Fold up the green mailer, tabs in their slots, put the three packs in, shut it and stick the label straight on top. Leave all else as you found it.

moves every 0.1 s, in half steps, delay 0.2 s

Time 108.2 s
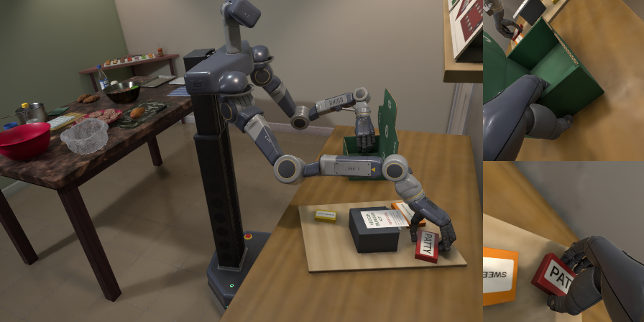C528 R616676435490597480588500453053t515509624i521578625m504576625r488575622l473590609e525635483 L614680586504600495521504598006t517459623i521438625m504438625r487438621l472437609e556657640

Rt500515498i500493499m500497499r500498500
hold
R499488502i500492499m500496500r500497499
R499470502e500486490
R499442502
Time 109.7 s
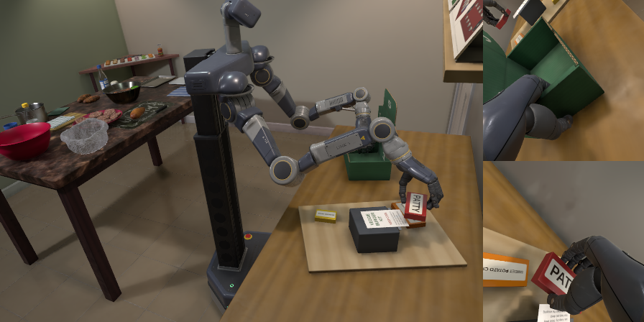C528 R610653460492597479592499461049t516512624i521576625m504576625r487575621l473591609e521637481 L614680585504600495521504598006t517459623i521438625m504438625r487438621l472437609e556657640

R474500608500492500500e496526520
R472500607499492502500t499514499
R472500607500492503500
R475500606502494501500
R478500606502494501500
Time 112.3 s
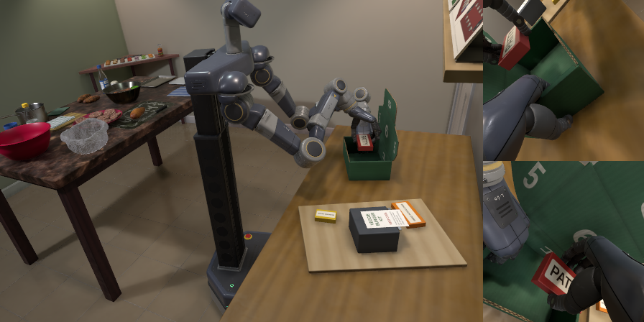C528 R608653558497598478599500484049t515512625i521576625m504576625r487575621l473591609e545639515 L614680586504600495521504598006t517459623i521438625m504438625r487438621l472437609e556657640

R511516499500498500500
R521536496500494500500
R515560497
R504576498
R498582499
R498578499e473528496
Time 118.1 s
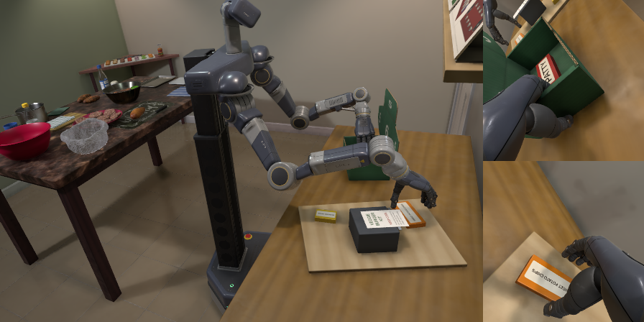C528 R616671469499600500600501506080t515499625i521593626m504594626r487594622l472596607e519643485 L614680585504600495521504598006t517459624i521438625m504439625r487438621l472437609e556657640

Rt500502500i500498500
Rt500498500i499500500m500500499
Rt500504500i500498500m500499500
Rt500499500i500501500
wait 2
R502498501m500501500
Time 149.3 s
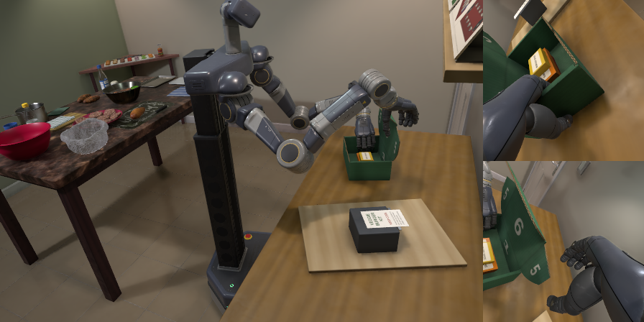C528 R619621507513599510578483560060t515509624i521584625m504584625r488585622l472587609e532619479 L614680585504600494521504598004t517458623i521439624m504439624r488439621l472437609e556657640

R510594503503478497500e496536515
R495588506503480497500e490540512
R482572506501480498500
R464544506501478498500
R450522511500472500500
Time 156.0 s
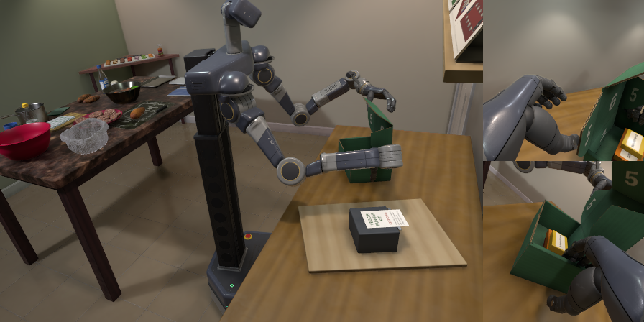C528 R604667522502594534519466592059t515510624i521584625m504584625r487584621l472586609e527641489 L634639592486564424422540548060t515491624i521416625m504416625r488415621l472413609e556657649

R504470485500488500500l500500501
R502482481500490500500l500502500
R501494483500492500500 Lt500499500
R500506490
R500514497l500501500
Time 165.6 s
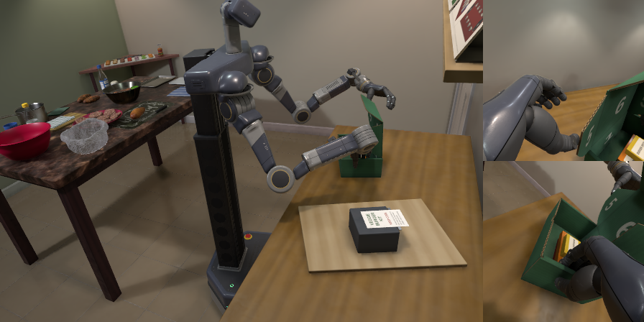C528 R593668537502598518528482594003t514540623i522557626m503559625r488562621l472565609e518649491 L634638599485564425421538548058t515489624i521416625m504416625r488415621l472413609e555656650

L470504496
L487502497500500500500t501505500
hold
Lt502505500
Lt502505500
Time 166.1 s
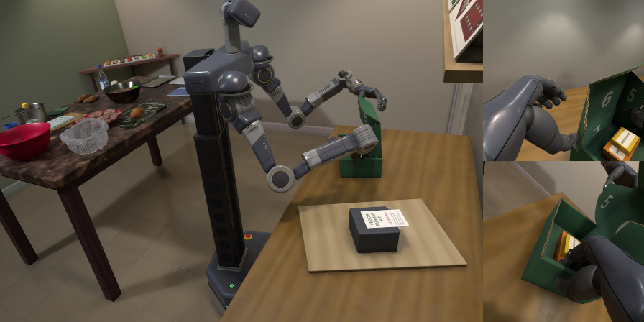C528 R593668537502598518527483595003t514540623i522557626m503559625r488562621l472565609e518649491 L626639599485564425422539548058t514489624i521416625m504416625r488415621l472413609e550660650

L488500493
L471500482498500499500t502505501
L464498471
L467494465
R497512500 L477488455t503502500
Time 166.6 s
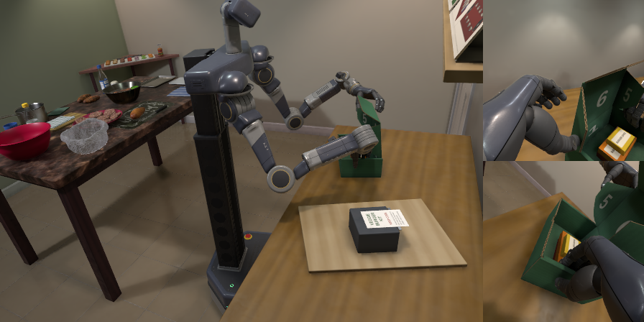C528 R593668537502598517527483595003t514540623i522557626m503559625r488562621l472565609e518649491 L622639595486564424422540548062t514492625i521416625m504416625r488415621l472413609e547662648

R496500499 L489480444500500503500
R497498500 L497482456t502495500i500504500m500502500r500504500l500504500e514494499
R496498502 L496490479t502476498i500513499m500506499r500505500l500506500
Lt503460493i500521497m500510498
Lt503464493
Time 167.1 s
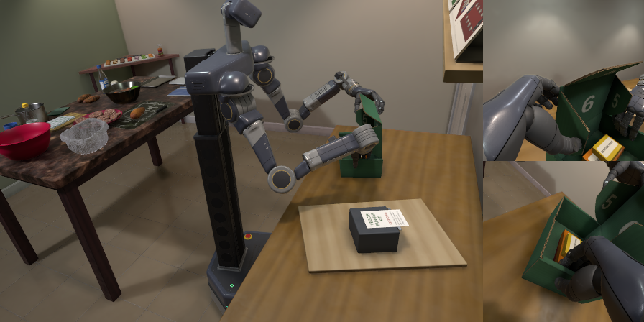C528 R593668537501598517528483594003t514539624i522557626m503559625r488562621l472564609e518649491 L619636585485564425421539548050t515485624i521421625m504419625r488419621l473418609e547662647

Lt502478494i500518497m500512499r500504500l500503500
Lt500497500i500512499m500510500r500512500l500511500
Lt499508503i500508500m500507501r500515500l500514500
Lt499510503i500505500r500512500l500512500
Lt500505502i500505500m500502501r500509500l500509500
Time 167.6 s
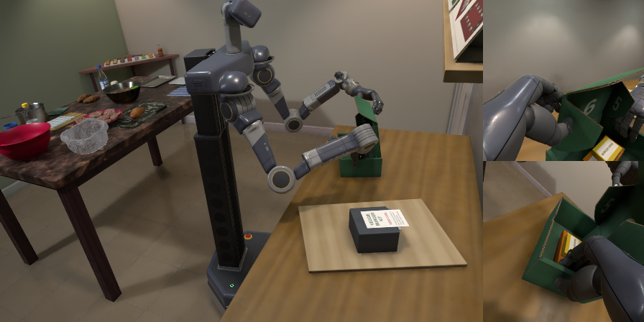C528 R593668537501599517528483595003t514539624i522557626m503559625r488562621l472564609e518649491 L619636585485564424421539548018t515466622i521433624m504433624r488430622l472428609e547662647

Lt501503501i500503500
Lt501503500i500502500
Rt503521491i499488495m501494498r500498500l500499500 Lt501504501i500501500
R497498500t499500500i500499500m500499500r500499500l500500501 Lt501505501
R496496499503502500500t500499500i500502500m500501500r500502500l500502500
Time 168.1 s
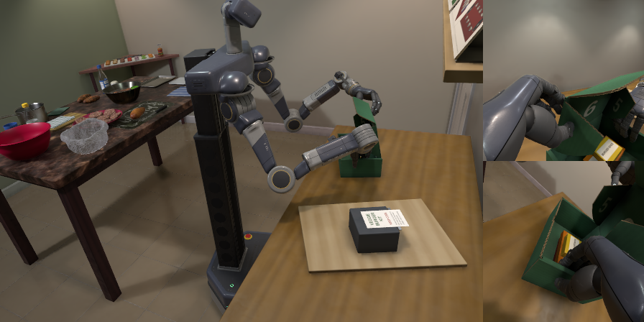C528 R593668537501599517528483595004t514539624i522557626m503559625r488562621l472565609e518649491 L619636585485564424421539548021t514471623i521435625m504435625r488439622l472437609e547662647

R496494499506500499500t500498500i500503500m500503500r500503500l500503500 Lt501504501m500499500
R498488499510496498500t501499499i500505500m500505500r500505500l500504499
R500480497515496494500t501493499i500508500m500508500r500509500l500507500
R502474494518496494500t501484499i499515500m500515500r500518500l500513500
R504472493519496495500t501479499i499516500m500514500r500519500l500514500
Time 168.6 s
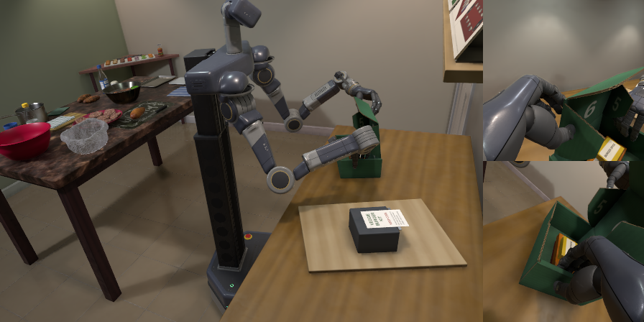C528 R593666536503597524526476594016t514532624i522562626m503564625r488566621l472570609e517650491 L619636585485564424422539548025t514475624i521435625m504434625r488439622l472437609e547662647

R506476487518496497500t500486500i499511500m500509500r500516500l500507500 Li500499500
R506484479518496497500t500495501r500515499l500501500
R507494472515496497500t500501501r499511499l500498500
R507502469507498501500m501500500e507486488 Li500501500
R505504475r499502499
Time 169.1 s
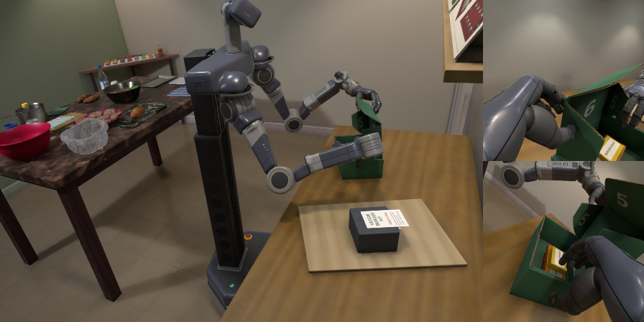C528 R595661531505591541521459589047t515515625i521577626m503578625r488591621l473580610e518649491 L619636585485564424422539549026t515475624i521434625m504434625r488439622l472437609e547662647

R500504487t500501500r499499500 Lt500506500i500498500m500497500r500497500l500497501
Rr499498500 Lt501500500i500502500m500501500r500502500l500502500
Rr499497501 Lt500513500i500489500m500489501r500489501l499488501
Rr500496501 Lt501500500i500494500m500495500r500489500l500489500
Rr500495501 Lt501509500i500487500m500487500r500484500l499483500
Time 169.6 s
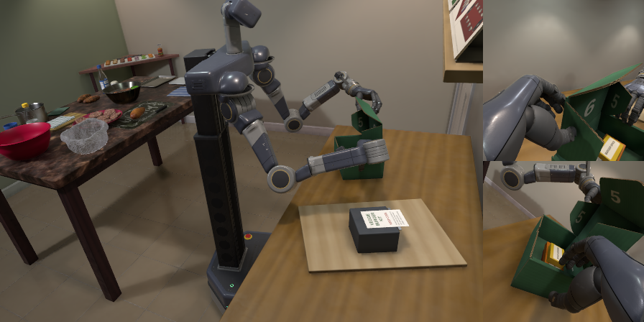C528 R596661529504591540522460589046t515516625i521577626m504578625r487590621l473580609e519647489 L619636585485564424422539549031t514479624i521433626m504432625r488438622l472435610e547662647

Lt501511500i500488500m500489500r500484499l501485499
R497500503r500497500 Lt501513500i500490500m500490500
Lt501510500
Rr500499500 Lt502506500r500498500
hold
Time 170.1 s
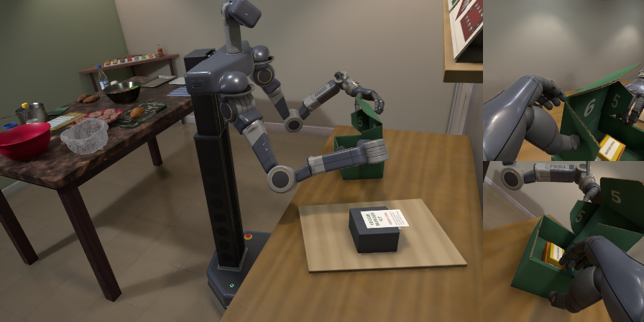C528 R596661529504591540522460589046t515516625i521577626m504578625r487583621l473580609e519647489 L619636585485564424422539549063t514494624i521416626m504416625r488415621l473414609e547662647

Lt501501500
Lt501499500
R498500499 Lt501498500
R506502487499492502500r500501500 Lt501497500
R512504479499486502500 Lt501496500
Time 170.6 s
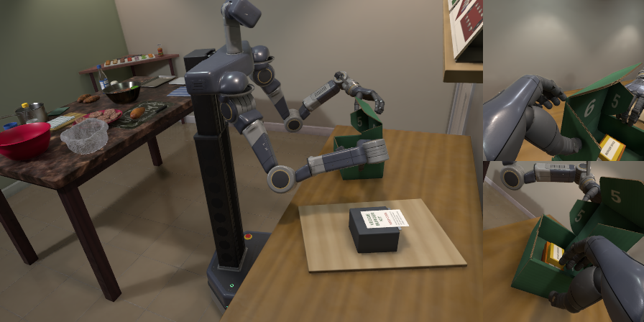C528 R596662529504591540522460589046t515516625i521577626m504578625r487583621l473580609e519647489 L619636585485564424422539549065t515495624i521416626m504416625r487415621l473414609e547662647

R510510485500490500500
R501514496 Lt500496500
R497514500r500502500
Lt500497500
Rm499496501
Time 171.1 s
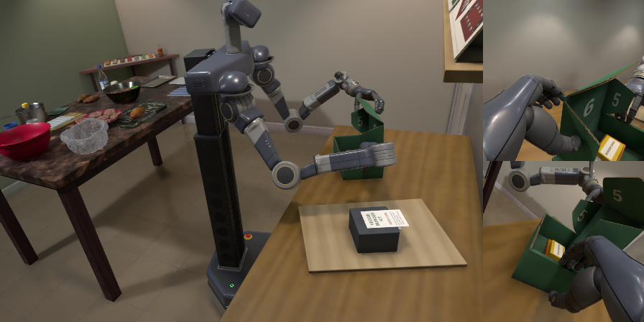C528 R597663526502591541516459590048t515516625i521577626m505581625r487584621l473580609e523644489 L619636585485564424422539549061t515491624i521416626m504416625r487415621l473414609e547662647

Rm499495501 Lt501498500
hold
R499516504m499494501 L491500498500494500500
R499520504 L483500496500488500500
R499526504m499493501 L475500495500486500500t501499500
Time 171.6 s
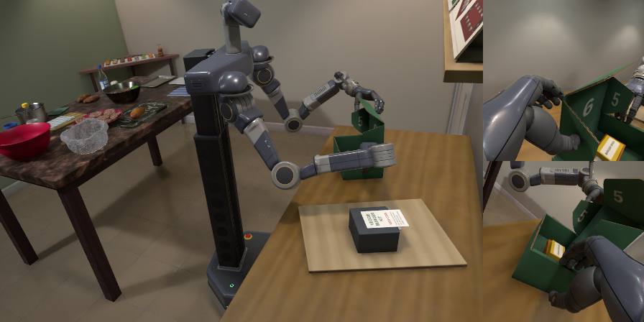C528 R597663526502591542515458590048t515516625i521577626m504580625r487584621l473580609e523644489 L618636585486564424421539547059t515490624i521416626m504416625r487415621l473413609e546663646

R501530506r501501501 L475504495500488500500
Rm499492501 L471514497499492494500
L466524498499498489500
R499528504492500506500m499491501r500501500 L463532498499500486500t501501501
Rr499499499 L463534498499500486500
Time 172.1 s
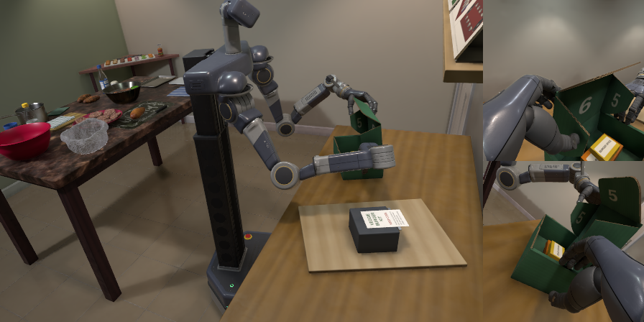C528 R597663526504590543514457589047t515516625i521577626m504580624r488585622l473580609e523645489 L610639584496564423419544540059t515489624i521414625m504416625r488415621l473413609e535668644

R499530504498500506500r499497499 L464536499499500486500t501502501
R500530503506500505500m499490502 L467538502499502486500i500504500
R500530503509502505500r500497500 L471542504500502487500t501502500
R499530504507502504500r500496500 L475542505500500487500i500506500
Rm499490501r500496500 L485528506
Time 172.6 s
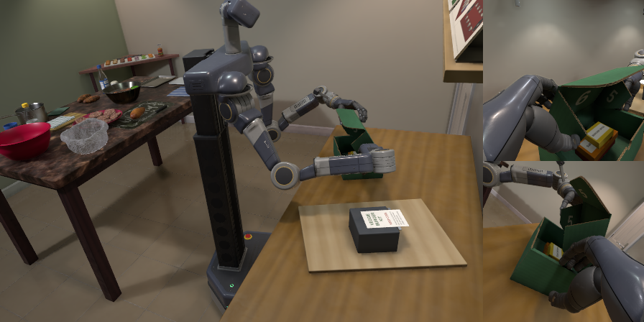C528 R597663526504586550514450585047t515516625i521577626m504579625r487582621l473580609e522646490 L602648585504563422426554539062t515491625i521413625m504415625r487415621l473413609e517671639

L497514503501500498500i499506500
R501526508494500508500m500489500 L503506503i499506500
Lt502499499i499507500m499502500
Rm500489499
Rm500488499 L502502504503500503500t501498499i498507500m499503500
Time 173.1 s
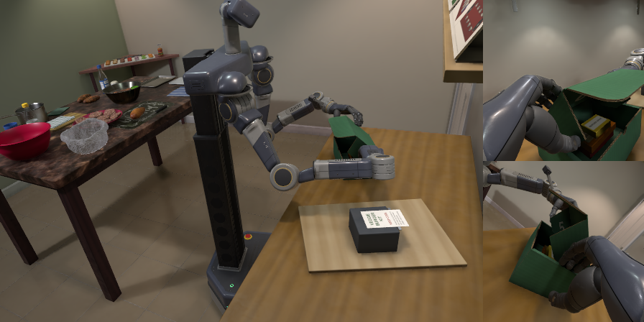C528 R597664526505584554513446583047t515516625i521577626m504579626r487578622l473580609e522646491 L600651585507562422428557539063t515492625i522414625m504414625r488415621l473413609e512671637

L497492510515498504500t501498500i498507500
R499524507 L493482518529494506500
R499524507 L489476520536492509500i499507500
Rm500488499 L489474517537492512500m501501500
R499522507 L492478509527494512500t499500501m501500500
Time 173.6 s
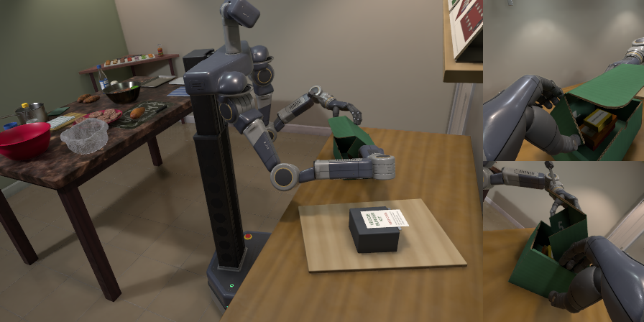C528 R597664526505584554513446583047t515516625i521577626m504579626r487578622l473580609e522646491 L598647588506577437424544547059t516490624i520416625m503417625r488415621l473413609e517671639

Rm500488499 L497490503512496507500t499500500m501499500
Rm499488499 Li501504500m500499500
Rm499488499
R500500500500500500500 Li501503500
Li501502499
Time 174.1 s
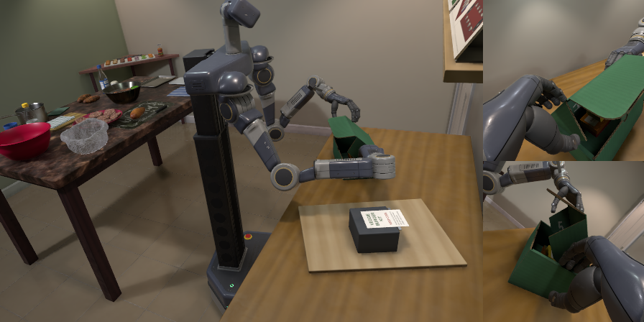C528 R597663527505584554513446583046t515516625i521577626m504577625r487578622l473580609e522646491 L597646589504583444420537548058t515490624i520418626m504416625r488415621l473413609e524670641

hold
Rm500494499 Li500501500
Rm500496499 Li500500501
R497510503495502503500m500497499
R498524506491502505500m500498499 L497502500495500496500i500500499
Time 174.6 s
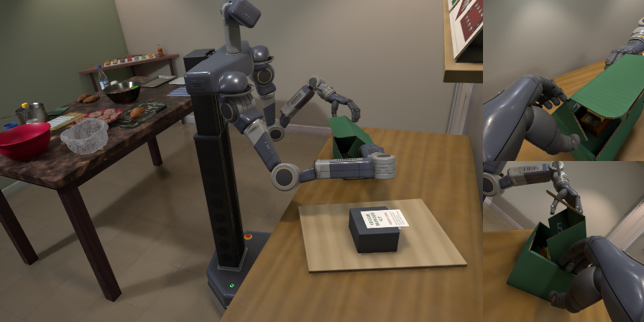C528 R598663527505583555513445583043t515516625i521577626m504572625r487578622l473580609e522646491 L597646589504583444421537548059t515490624i521417626m504416625r488415621l473413609e524670641

R499534507489502507500m500499499 L496500499498500496500i500500499
R499534507491502508500m500498500 L494492498512498507500
L497484497524496517500
Rm500495503 L498480499529496521500i500501501
R498528509 L496480499529494521500
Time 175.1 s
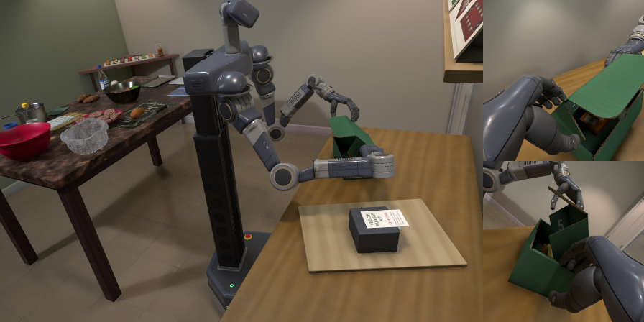C528 R598664526505585553515447584046t515516625i521578626m504578623r487578622l473580609e522646491 L596643589500588453418527550059t515490624i521416625m504416625r487415621l473413609e531669642

L494480498529494521500
Rm499495504 L495480496531496523500
L495478496531496523500e594442502
L494480495529496521500e592428524
L495482493529496521500i501503500e589408555
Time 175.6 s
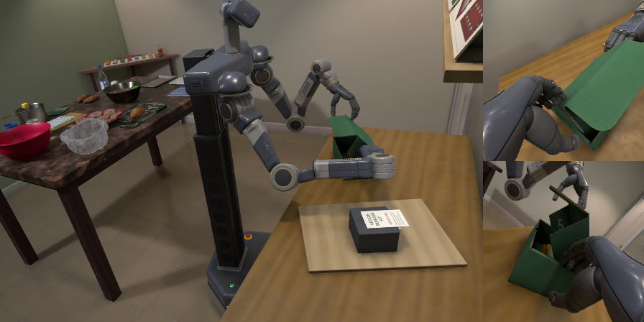C528 R598664526505584553515447583046t515516625i521578626m504577624r487578622l473580609e522647491 L594639589485596476413498549060t515490624i521414626m504416625r488415621l473413609e557657643

L498488490529494518500e581398556
Rm499495503 L495492475526492503500i501504500e562416519
L491496454522492489500e548434485
L491502436516492480500e543438473
Rm499495503 L494510435509490474500e535442477
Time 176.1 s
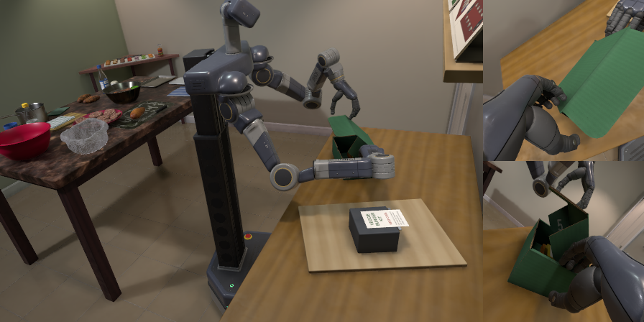C528 R598664526506584553514446583046t515516625i521577626m504578625r487578622l473580609e522647491 L592636582480598502410481539059t515490624i521417626m504416625r488415622l473413609e576634650

L497518451498488470500e520462491
R500530513 L500524469491488470500e506484505
L503528484488490467500i500499500e495506512
L506530492487494469500e487518515
L512532495492496478500t502499501i499498499
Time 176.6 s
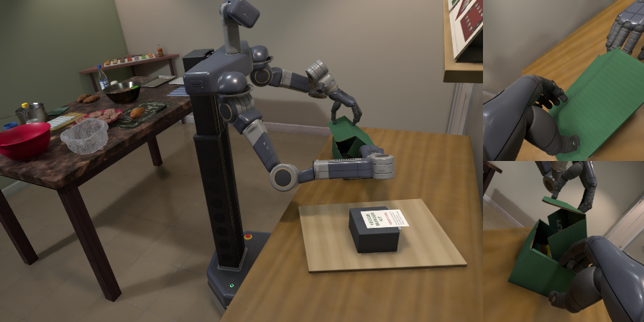C528 R598663526506584554514446583046t515516625i521577626m504578626r487578622l473580609e522647491 L592640572506600499405506530060t514492624i522418626m504416625r488415621l473413609e581626649

Rm500495502 L519532495495498488500t503498501
L525536497497498495500t504497501i500499500
L526538500t505494501
L517540501500500503500t506493501
L506540499t506492501
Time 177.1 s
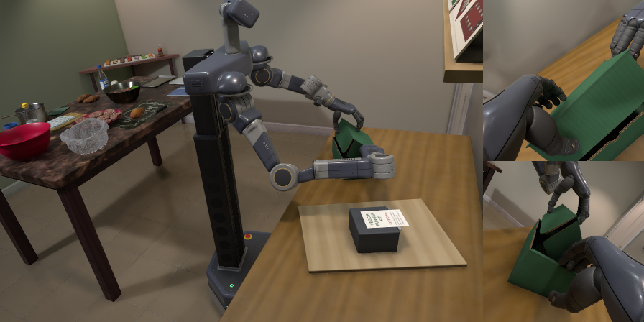C528 R598663526506584553515446583046t515516625i521577626m504577626r487578622l473580609e522647491 L597650570517598495405518527065t514496624i521416625m504416625r488415622l473413609e578631652

L493538502498498496500t504490500
L486536504496498492500t504489500e487518510
Rm500495501 L492528504t504489500e491510508
L497520503t503489500
Li500505501m500506501
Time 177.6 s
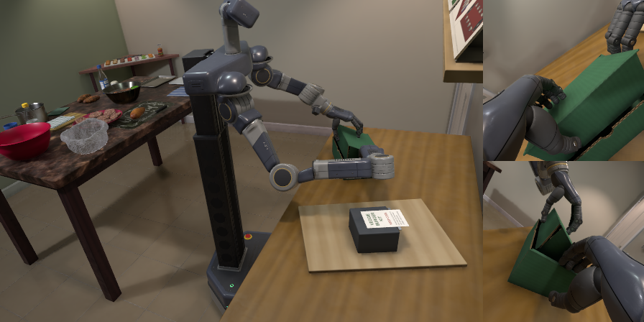C528 R598663526506584554515446583046t515516625i521577626m504578626r487578622l473580609e522647491 L595655570523597493406524526067t516493625i521412625m504411625r488415621l473413609e575634655

Lt502489499
Rm499494500 Li500507500m501508500
L495516503t502496500i500501500m501503500r500494500l500497500
L471516507502498504500
Rm500494500 L451520509502496504500t502499500i500501501
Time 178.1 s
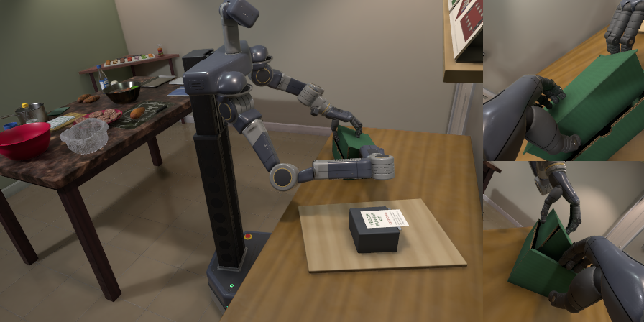C528 R598663526506584554515446583046t515516625i521577626m504578626r487578622l473580609e522647491 L594655570523597493407524526066t516491624i521411625m504410625r487414622l473412609e575634655

L452526508502498510500t501499500i500505501r500499500l500497499
Rm500490499 L466530503504500517500t499501500i501505501m501507500
Rm499489500 L480528502504500517500t498505500
Rm499488500 L493514502504500511500t497505500i501500500
Rm500488500 L501478498502500507500t498504500i500498500m500503500e513486487
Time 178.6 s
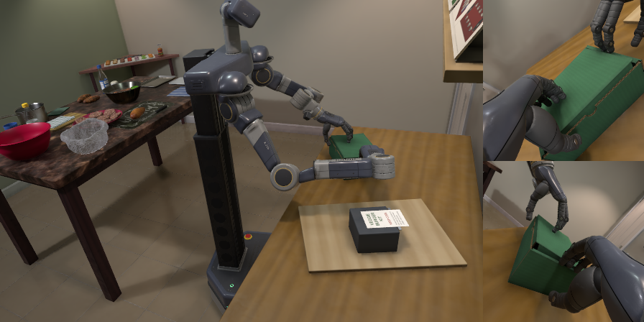C528 R598664527505584553515446583048t515516625i521577626m504581625r487578622l473580609e522647491 L584661571516599495405517525065t517492624i521412626m505412625r487410622l473408608e572639652

R498514506m500487499 L507450495500504503500m500502500e524474483
R497476497m500486499 L509454495499516502500m499497500e514476501
R493438486 L509472495502526501500m499496500e505482522
R483412476495504503500m500497500 L508478494502532501500e502482530
R467416471494510501500m500507501 L506476492500534500500
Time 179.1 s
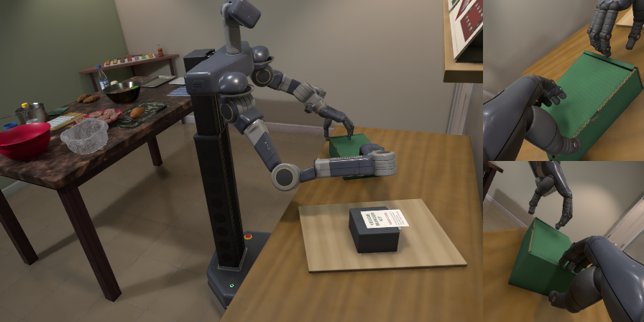C528 R597655524503586551516449585041t515516625i521577626m504568625r487578622l473580609e523645490 L587652570512599495408513538070t515496624i521411626m504411625r487410622l473408608e576634652

R451428462494518501500m500509501 L508476491500534500500
R439440455492526501500 L510478490502534501500
R432446450492530501500e435512475 L513480490500534503500
R430448450493530502500e437506476 L513480490500532503500
R427448450493528502500 L513478490502532501500
